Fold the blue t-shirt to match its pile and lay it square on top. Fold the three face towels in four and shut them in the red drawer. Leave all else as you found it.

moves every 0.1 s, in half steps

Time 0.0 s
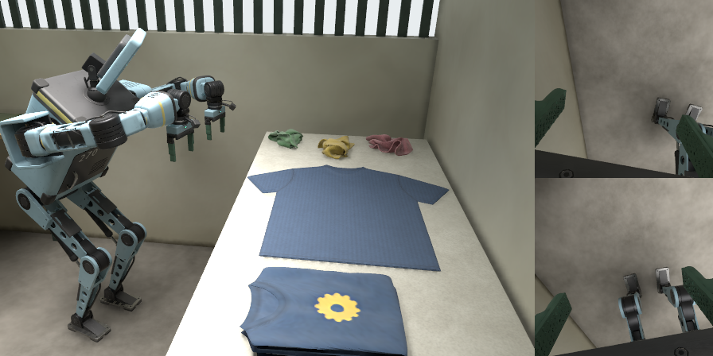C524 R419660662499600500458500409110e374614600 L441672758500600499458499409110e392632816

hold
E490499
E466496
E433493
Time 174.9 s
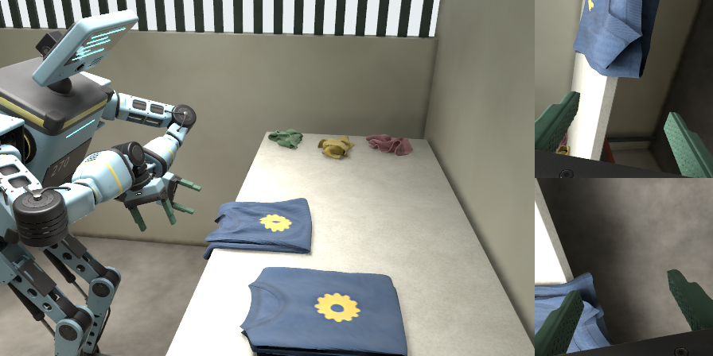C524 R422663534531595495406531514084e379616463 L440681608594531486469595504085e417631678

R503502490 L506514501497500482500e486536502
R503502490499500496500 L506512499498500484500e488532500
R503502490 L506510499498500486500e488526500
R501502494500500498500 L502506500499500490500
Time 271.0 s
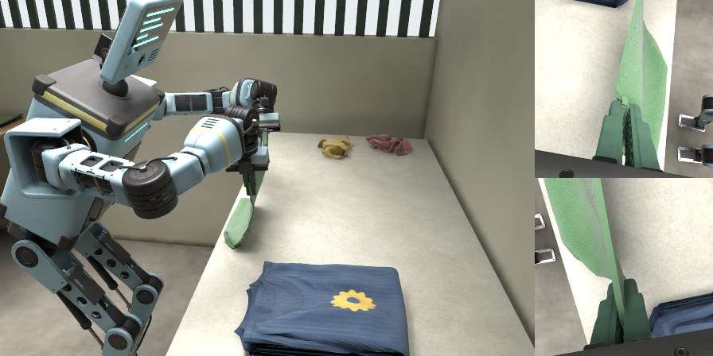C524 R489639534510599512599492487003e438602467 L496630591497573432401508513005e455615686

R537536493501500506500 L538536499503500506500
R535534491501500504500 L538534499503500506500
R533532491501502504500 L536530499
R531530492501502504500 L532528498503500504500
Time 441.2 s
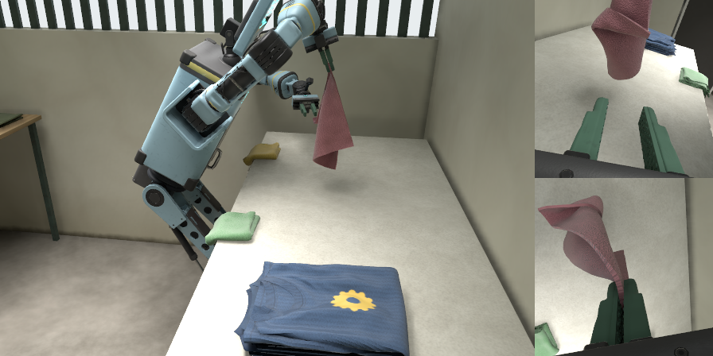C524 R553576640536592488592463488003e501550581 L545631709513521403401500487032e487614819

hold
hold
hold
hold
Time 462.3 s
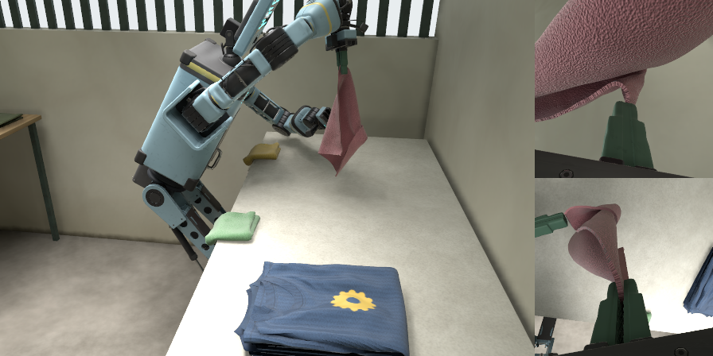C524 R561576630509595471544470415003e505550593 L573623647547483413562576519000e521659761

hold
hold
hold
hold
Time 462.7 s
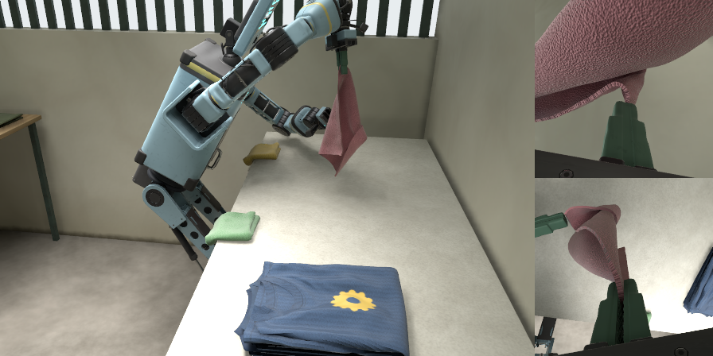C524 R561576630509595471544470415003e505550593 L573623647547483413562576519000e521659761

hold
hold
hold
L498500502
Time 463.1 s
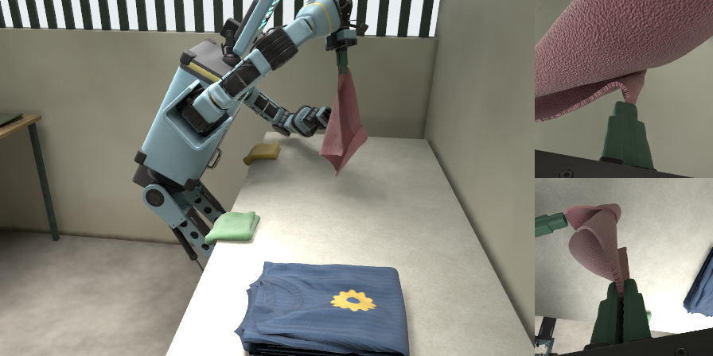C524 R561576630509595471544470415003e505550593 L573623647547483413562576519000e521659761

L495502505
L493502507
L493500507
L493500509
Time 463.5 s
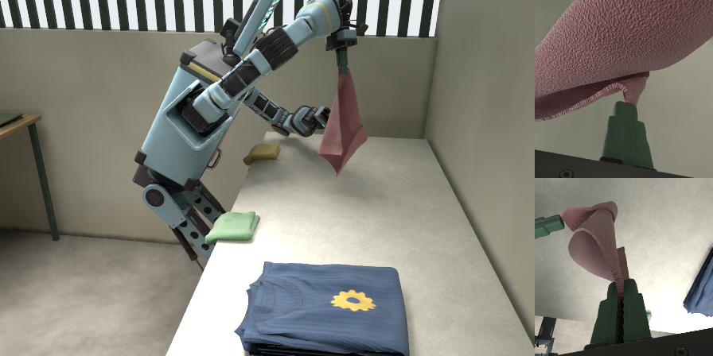C524 R561576630509595471544470415003e505550593 L572623648547483413562576519000e521659763

L493502509
L491502511
L491502511
L494504513
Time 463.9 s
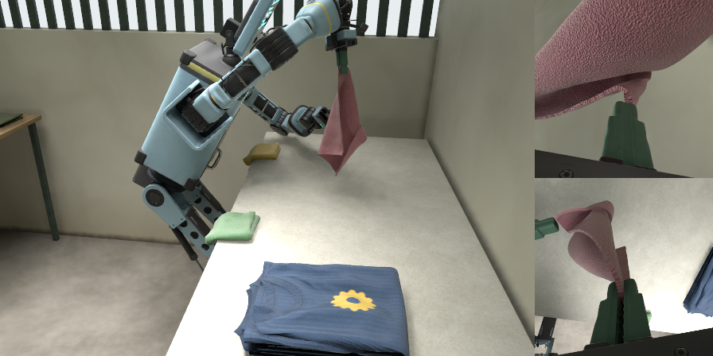C524 R561576630509595471544470415003e505550593 L570624650547483413562576519000e519660765

L494504515
L494502515
L496502515
L500502514
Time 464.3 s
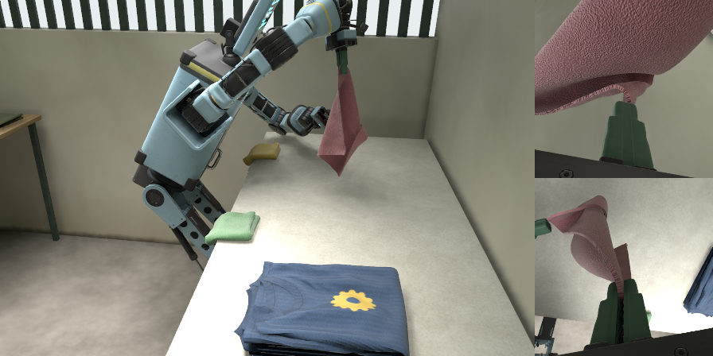C524 R561576630509595471544470415003e505550593 L569624654547483413562576519000e517660768

L502502512
L502502512
L502504512
L501502510
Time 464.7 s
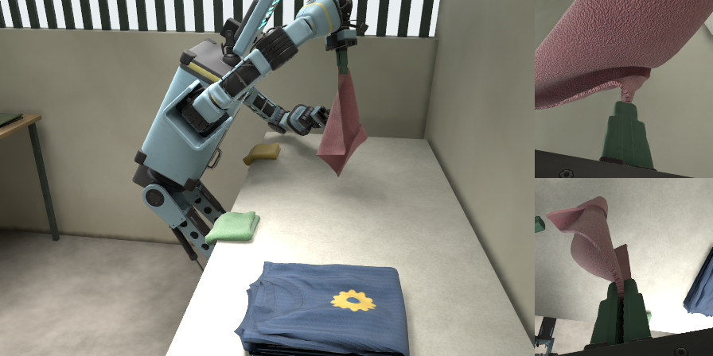C524 R561576630509595471544470415003e505550593 L569625656547483413562576519000e517659771

L501502508
L501502506
L501502506
hold
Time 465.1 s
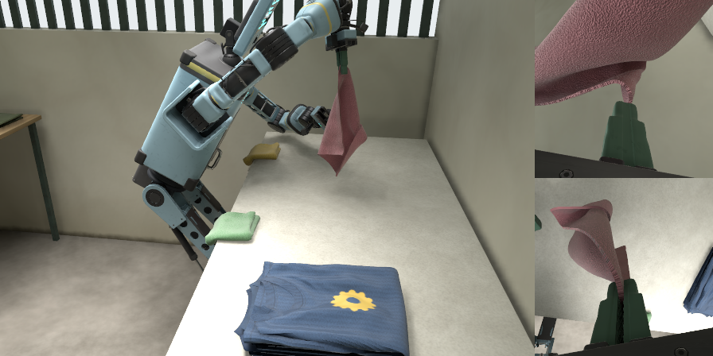C524 R561576630509595471544470415003e505550593 L570625658547483413563576519000e516659772

hold
hold
L500500500500500500528
hold
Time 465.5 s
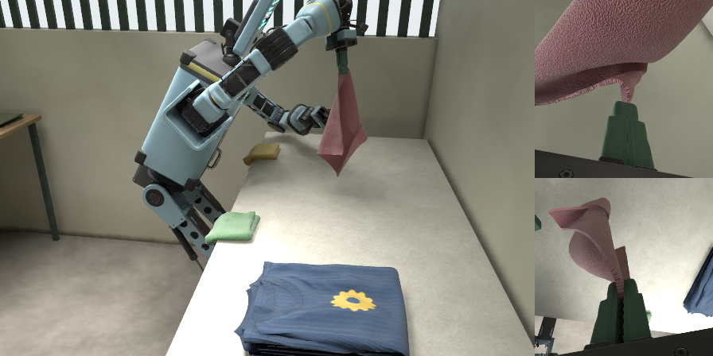C524 R561576630509595471544470415003e505550593 L570625658547483413562576519006e516659772

hold
hold
hold
hold
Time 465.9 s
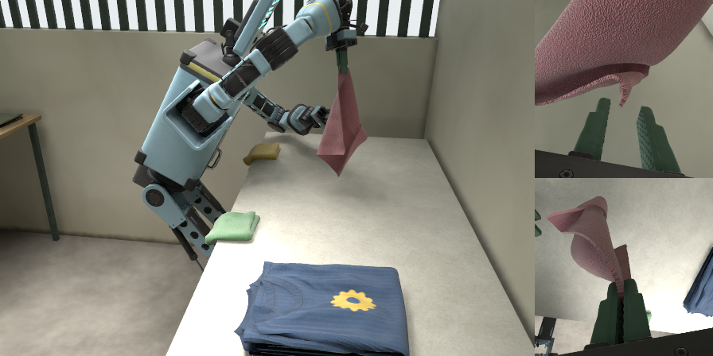C524 R561576630509595471544470415003e505550593 L570625658547483413562576519028e516659773

hold
hold
hold
hold
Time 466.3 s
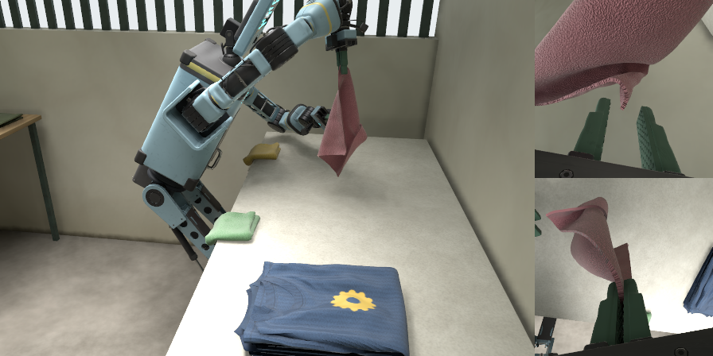C524 R561576630509595471544470415003e505550593 L570625658547483413562576519028e516659773

hold
hold
hold
hold
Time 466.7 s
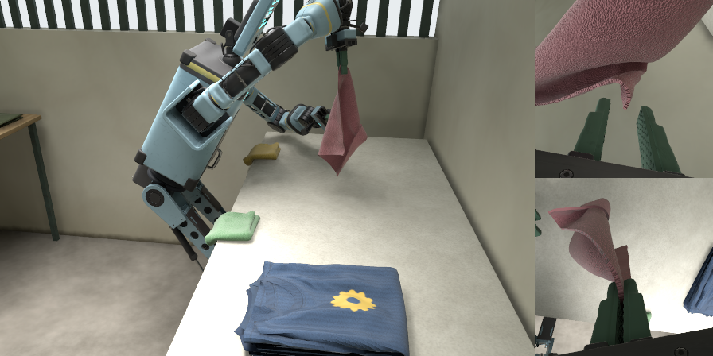C524 R561576630509595471544470415003e505550593 L570625658547483413562576519028e516659773

hold
hold
hold
hold
hold
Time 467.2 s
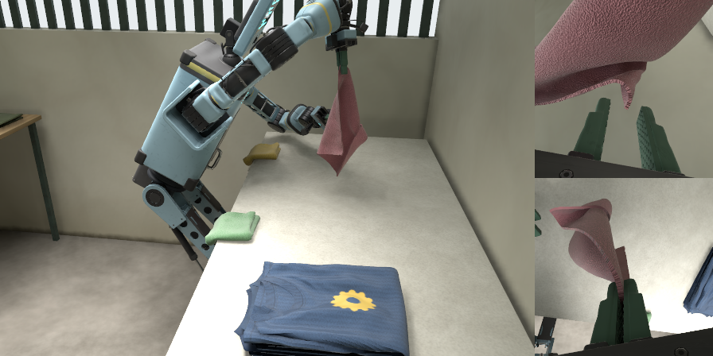C524 R561576630509595471544470415003e505550593 L570625658547483413562576519028e516659773

hold
hold
hold
hold
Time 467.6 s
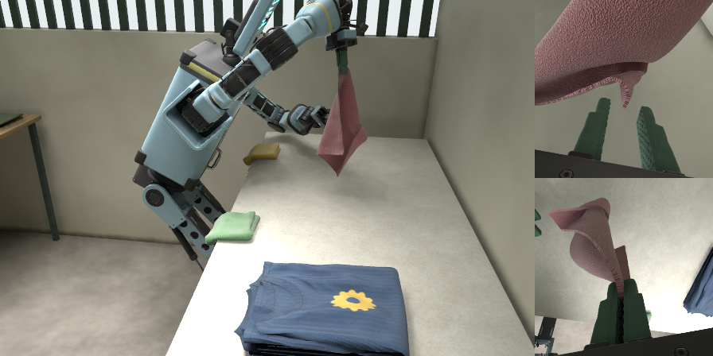C524 R561576630509595471544470415003e505550593 L570625658547483413562576519028e516659773

hold
hold
hold
hold
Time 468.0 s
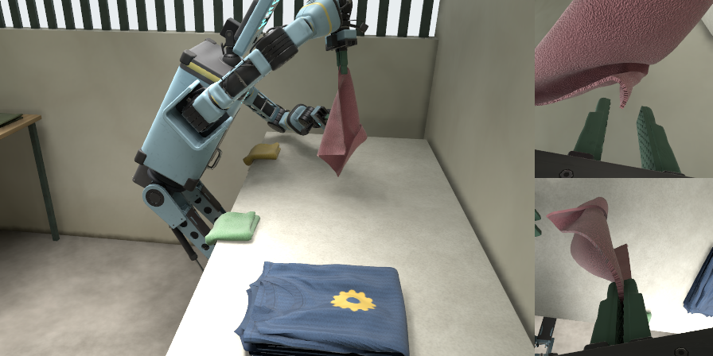C524 R561576630509595471544470415003e505550593 L570625658547483413562576519028e516659773

hold
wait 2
L503502496
L507502489
L510502483
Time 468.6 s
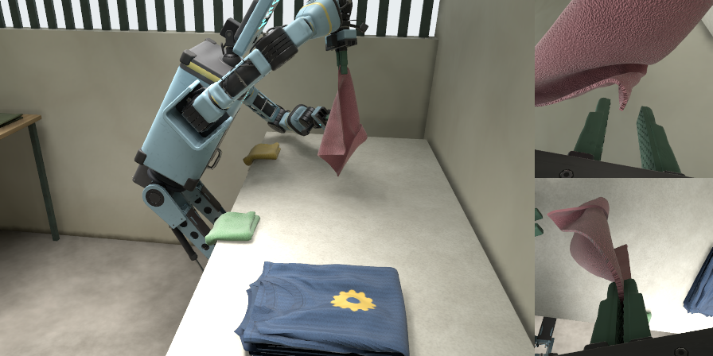C524 R561576630509595471544470415003e505550593 L570625657547483413562576519028e517659771

L512500480
L515498478
L515496476
L513496476
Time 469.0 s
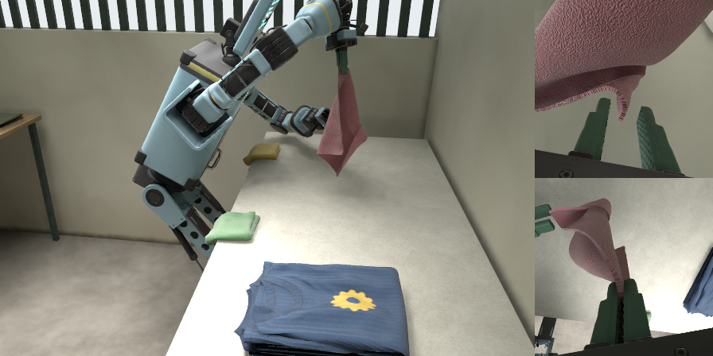C524 R561576630509595471544470415003e505550593 L573625652547483413562576519028e519658767

L511496478
L508496483
L506496487
L503496494
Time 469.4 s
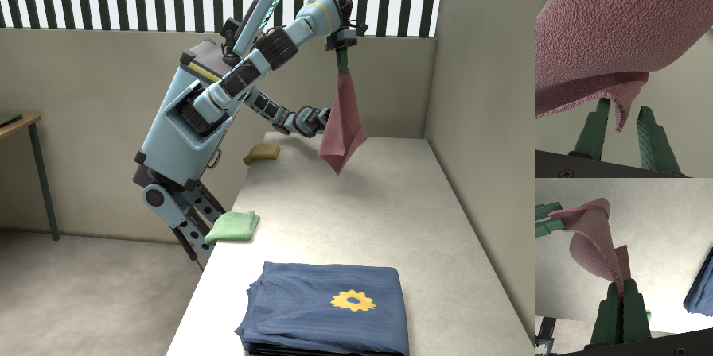C524 R561576630509595471544470415003e505550593 L575624648547483413562576519028e522658763

hold
hold
L500500500
hold
hold
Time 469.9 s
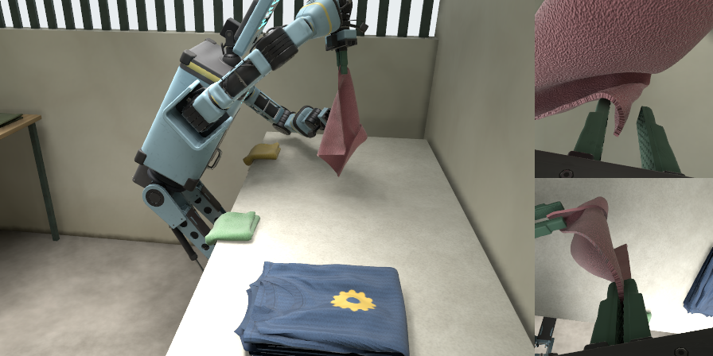C524 R561576630509595471544470415003e505550593 L575624648547483413562576519028e522658762

hold
hold
hold
hold
hold
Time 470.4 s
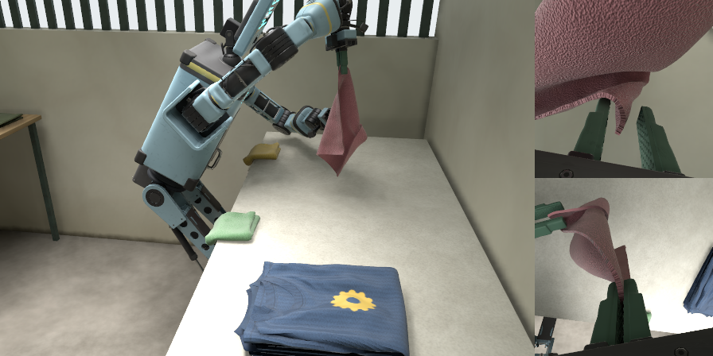C524 R561576630509595471544470415003e505550593 L575624648547483413562576519028e522658762

hold
hold
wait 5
L500498500500500500472
L498498498
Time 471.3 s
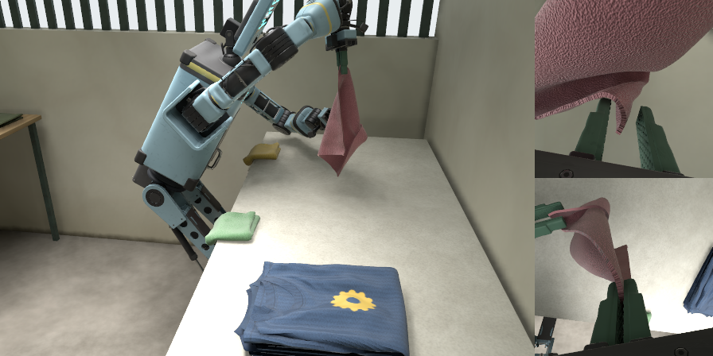C524 R561576630509595471544470415003e505550593 L575624648547483413562576519020e522658762

L498498498
L498498498
L498496500
hold
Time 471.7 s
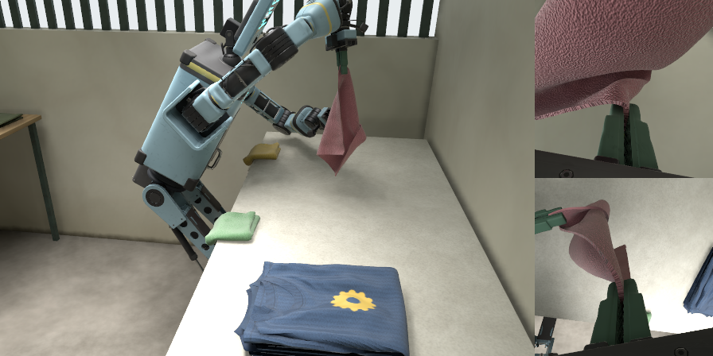C524 R561576630509595471544470415003e505550593 L575624647547483413562576519003e522658762

L498498500
hold
hold
hold
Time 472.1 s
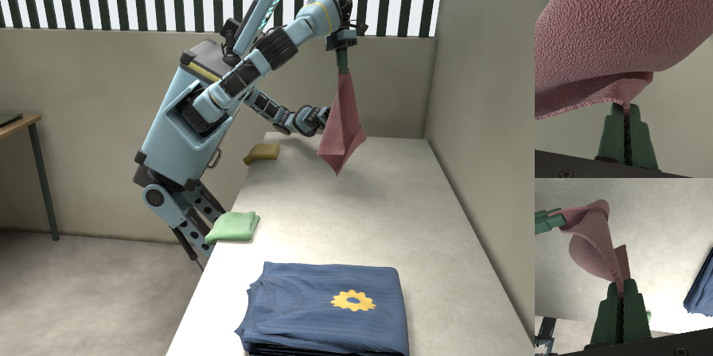C524 R561576630509595471544470415003e505550593 L575623648547483413562576519003e522658762

hold
R498502500500498500500 L501500504501496504500
R496502501500494500500e493494495 L499498506501494508500
R496502501502494498500 L497496508502494512500
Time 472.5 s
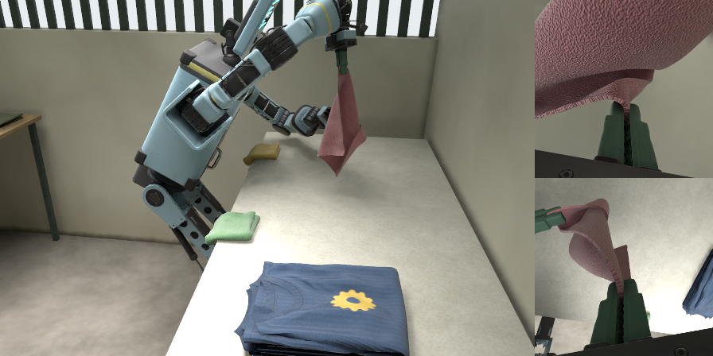C524 R561577630510595471546470416003e505549593 L575623648549485414560577520003e521658762

R496502501502494498500 L497496508502492512500
R498504502502492500500 L497496510502492512500
R498504502502492500500 L497494510502492514500
R496504501502492498500 L497494510502492516500
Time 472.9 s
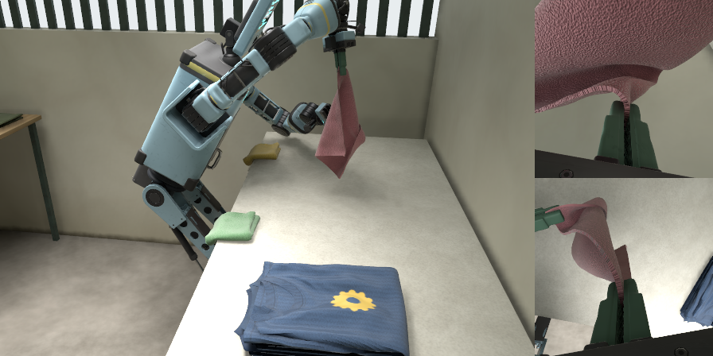C524 R561577630512596473550471419003e504549591 L574622650555491417551582525003e521659762

R494504501502490498500 L495494511502490516500e494510489
R494504501502490498500 L496494513502490516500
R496504503502490498500 L496494515502488516500
R496506503502488498500 L496492517500488518500
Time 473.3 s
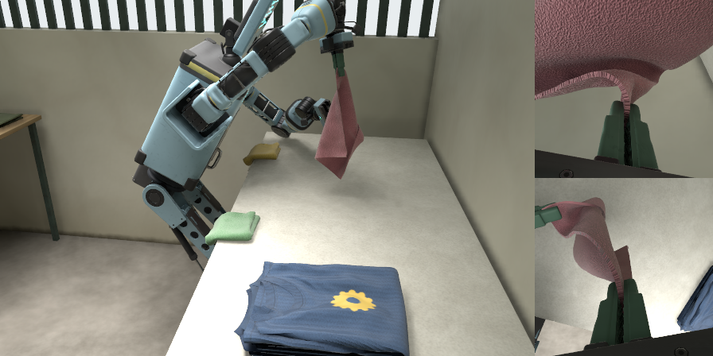C524 R559578631516596475555471422003e503550588 L573621653561499421539587529003e520660760

R494506503502486500500 L496492519501488520500
R494506501504486499500 L494492519503488522500
R494506503504486497500 L492490519503486522500
R492506503504486497500 L493488521503486524500
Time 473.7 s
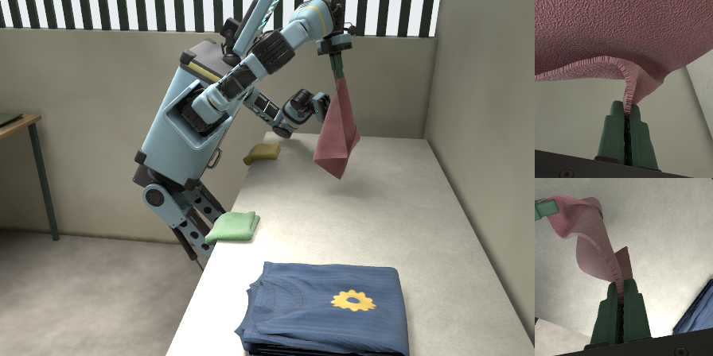C524 R558580631520596479562471427003e503551584 L571619657568510427522592533003e522660757

R490508503502484498500 L493488523503484524500
R490508503502482498500 L491488525503484526500
R492508503504482497500 L492486527503484526500
R490508503504482497500 L492484529504484528500
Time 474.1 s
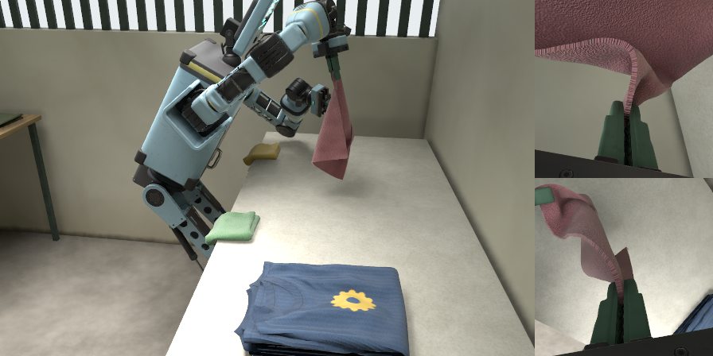C524 R556581632524596484570471435003e502552580 L569616663572524436501593537003e526656753

R491510505504484497500 L490484530504482528500
R491510505504482497500e489504481 L488484532504482530500
R489510506503482496500 L488484532504482530500
R488508504503482496500 L486482534504482530500
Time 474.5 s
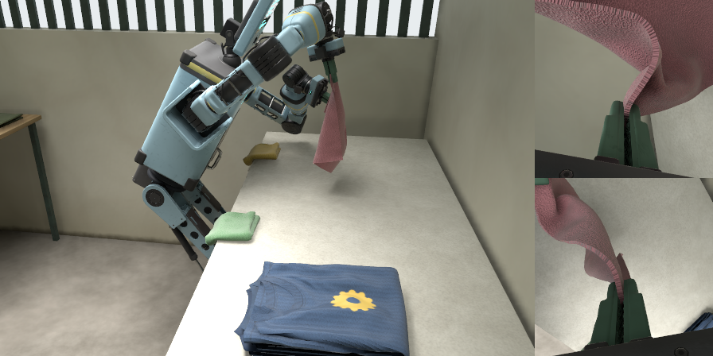C524 R554584633528595490578471444003e500554575 L567613669573542446477590538003e531650746

R489508506504482497500 L486480534504482528500e530452484
R489510506504482497500 L487480536504482528500e532442498
R489510506502482498500 L487480536504484530500e533436506
R489510506502482498500 L486482532504484528500e535414534
